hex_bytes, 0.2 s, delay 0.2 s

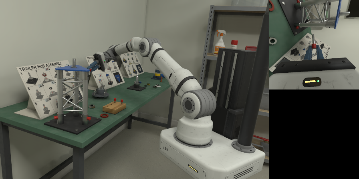R -254 242 1311, -58 47 -67, -25 -88 -40, 14. Base. Camera 490, 2 26 97, 100 -7 0

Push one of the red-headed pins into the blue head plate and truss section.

8118AF91579D8619A8FFF800800800
